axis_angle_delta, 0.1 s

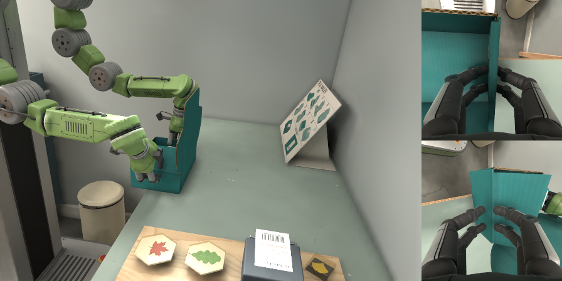R 464 -94 905, 5 66 -75, -2 75 66, 13, tips 18 -19 146, 18 10 143, -18 11 143, -18 -19 146. L 469 160 854, -12 6 -99, 1 100 6, 4, tips 18 9 144, 18 -11 143, -18 -11 141, -18 8 143. Base. Camera 727 -887 1381, -11 91 -41, 99 15 7

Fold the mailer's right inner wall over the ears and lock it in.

right position: 0.0 1.1 -0.9; rotation: -1.00 0.05 -0.06 8.3; gripper: 2.7; thumb: 0.0 0.0 0.0; index: 0.0 1.4 0.6; middle: 0.0 1.1 0.4; ring: 0.0 0.0 0.0
left position: -0.3 -0.1 -0.8; rotation: -0.23 0.97 -0.03 1.4; gripper: 0.0; thumb: 0.0 -1.5 -0.9; index: 0.0 2.1 -1.1; middle: 0.0 2.1 -0.8; ring: 0.0 -2.4 -1.2
base: 0.0 0.0 0.0
